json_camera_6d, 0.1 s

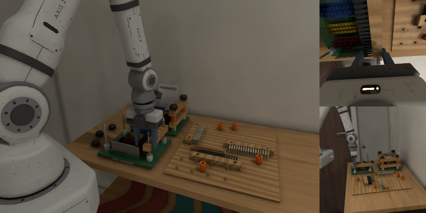R -46 122 796, 2 92 38, 91 14 -38, 51. Camera 491, -2 -93 -38
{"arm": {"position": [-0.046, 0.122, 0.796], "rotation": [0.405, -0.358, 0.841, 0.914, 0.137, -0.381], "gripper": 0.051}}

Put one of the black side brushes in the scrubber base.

{"arm": {"position": [-0.046, 0.139, 0.803], "rotation": [0.404, -0.360, 0.841, 0.914, 0.137, -0.381], "gripper": 0.042}}
